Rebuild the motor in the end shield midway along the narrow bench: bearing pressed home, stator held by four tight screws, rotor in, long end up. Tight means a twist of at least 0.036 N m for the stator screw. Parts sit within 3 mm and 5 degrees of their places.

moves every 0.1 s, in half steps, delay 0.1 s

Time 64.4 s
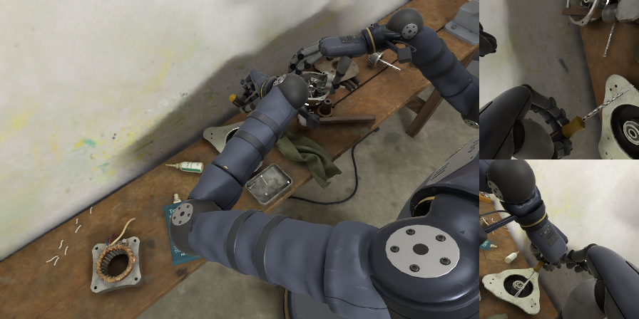C558 R539649397454587481411455509096t515488623i521606624m504606625r487607622l472604602e645664385 L498665393439579510472491404015t515470624i524441625m506439626r490457557l478458551e478633298

L519510524491518469500
L518516527491518469500
L518522532490518467500
L518530536492518466500
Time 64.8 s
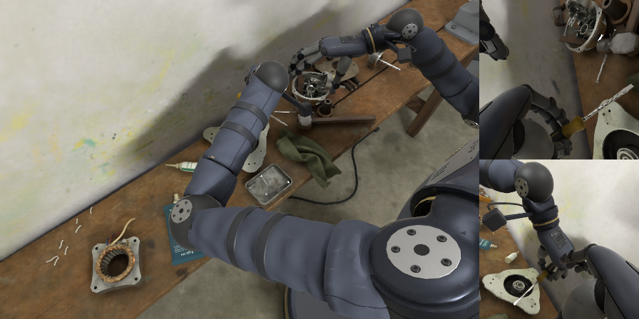C558 R539649397454587481411455509096t515488623i521606624m504606625r487607622l472604602e645664385 L503669399461592511458492410015t515470624i524441625m506439626r490457557l478458551e479632300

L519540540493518468500
L518546542491518469500
L519548544491518469500
L517552539493516473500
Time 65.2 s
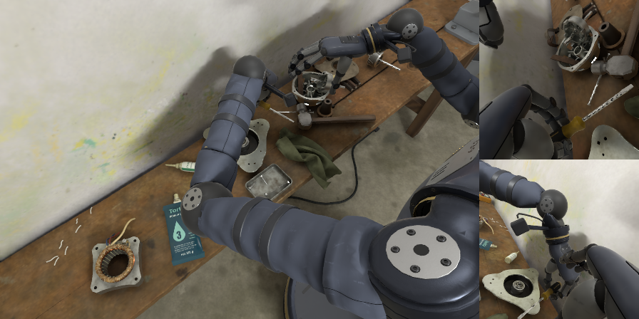C558 R539649397454587481411455509096t515488623i521606624m504606625r487607622l472604602e645664385 L508678408485599508445498417015t515470624i524441625m506439626r490457557l478458551e484634308

L513554531493512479500
L505548517497508488500
L502538506
L499522498
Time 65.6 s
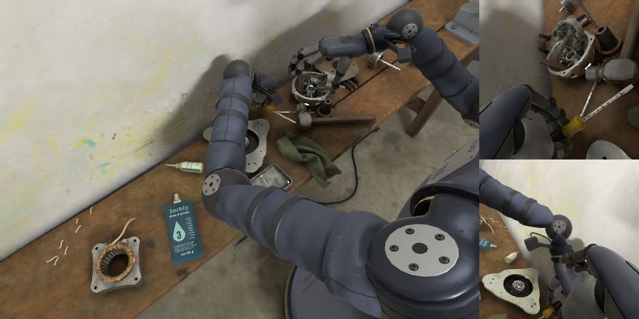C558 R539649397454587481411455509096t515488623i521606624m504606625r487607622l472604602e645664385 L510689412496600505439502421015t515470624i524441625m506439626r490457557l478458551e491637313

hold
hold
L502500499
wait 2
L500508500501500502500
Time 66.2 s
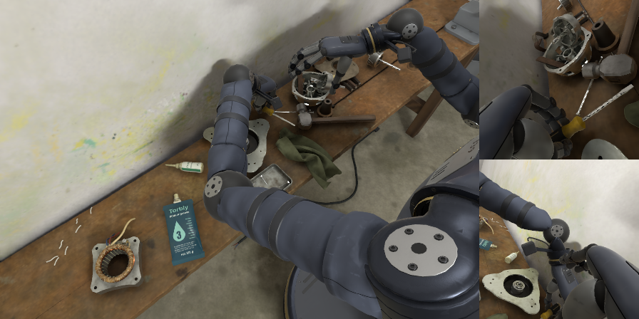C558 R539649397454587481411455509096t515488623i521606624m504606625r487607622l472604602e645664385 L510690412496600506439502420015t515470624i524441625m506439626r490457557l478458551e491637313

L501520502504500505500
L503524501505500507500
L503522501
L500518500
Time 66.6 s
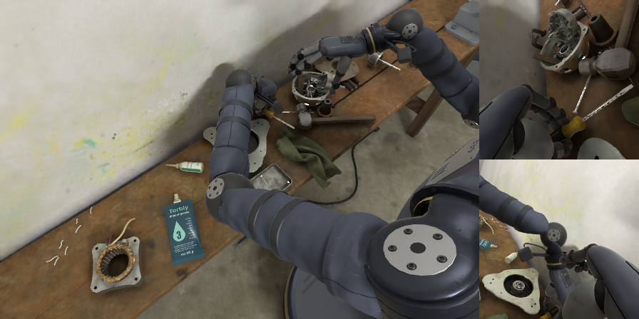C558 R539649397454587481411455509096t515488623i521606624m504606625r487607622l472604602e645664385 L510694413493599508439502421015t515470624i524441625m506439626r490457557l478458551e492639313

L500516500
L500510500501500502500
hold
hold
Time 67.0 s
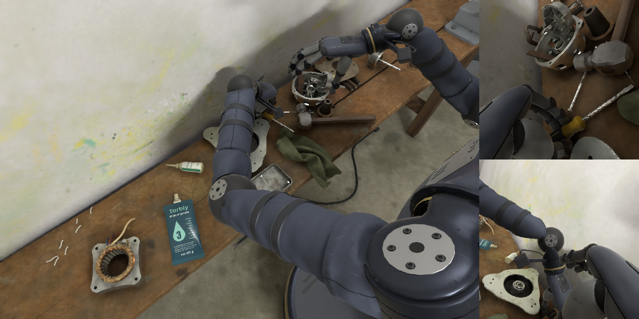C558 R539649397454587481411455509096t515488623i521606624m504606625r487607622l472604602e645664385 L510697413492599509439502421014t515470624i524441625m506439626r490457557l478458551e493640313

Lt501489497i499505498m500506497
Lt500496499i500502499m500502499
Lt500501500i500499500m500499500
Lt500502500i500498500m500498500
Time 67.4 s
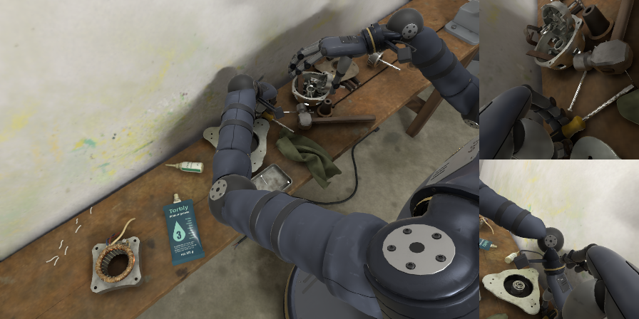C558 R539649397454587481411455509096t515488623i521606624m504606625r487607622l472604602e645664385 L510697413492599508439502421016t514470624i524440625m507439626r490457557l478458551e493640313

Lt500503500i500496500m500497500
Lt500504500i500495500m500496500
Li500494500m500494500r500501502l500502503
Lt501500500i500494500m500496499r500502507l500501503
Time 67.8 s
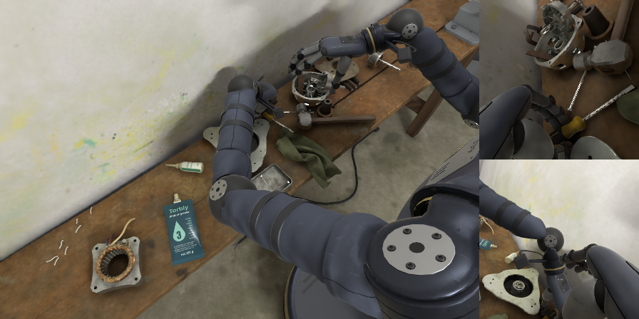C558 R539649397454587481411455509096t515488623i521606624m504606625r487607622l472604602e645664385 L510697413492599508439502421025t514475624i524435625m507434626r490458557l478458552e493640313

Li499495500m500498499r500502506l500501504
Li500499500r500501503
Lr500500502l501502504
Lr500500502
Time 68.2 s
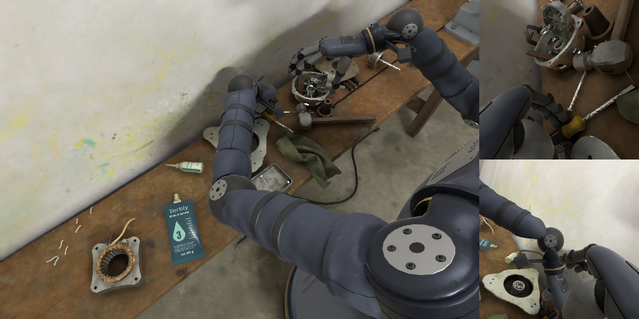C558 R539649397454587481411455509096t515488623i521606624m504606625r487607622l472604602e645664385 L510697413492599508439502421027t515474624i524432625m507432625r490460563l478460556e493640313

Li500501500l501501503
Lr500500502
Ll500500501
L500496500
L500482500
L499464498
